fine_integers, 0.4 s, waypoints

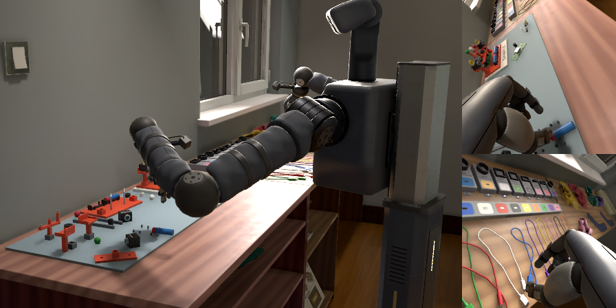R 572 -498 211, -4 -8 -100, 81 -59 1, 13, tips 15 27 124, 15 66 126, 7 44 74, -10 40 66, -22 39 60. L 456 309 120, -1 0 -100, -41 91 0, 13, tips 15 -27 124, 15 -66 125, 6 -43 75, -10 -40 67, -22 -39 60. Base. Camera -587 1343 551, 61 -77 -21, -78 -62 2
57238,-49800,21068,27509,14023,-1141,1254,1485,2738,12447,1508,6619,12583,657,4363,7392,-1013,4025,6575,-2153,3868,5980,45628,30856,11986,6553,-30652,-15,1285,1511,-2706,12423,1508,-6647,12528,627,-4334,7455,-1009,-4001,6652,-2153,-3913,5979,0,0,0

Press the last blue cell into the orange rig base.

57204,-49829,21102,27510,14027,-1136,1136,1474,2720,12444,1508,6640,12579,649,4351,7377,-1017,4032,6580,-2128,3864,5985,45729,30594,11285,6565,-30670,4,1318,1523,-2626,12458,1542,-6632,12550,621,-4332,7461,-1021,-4021,6630,-2117,-3903,5987,-1,0,-2
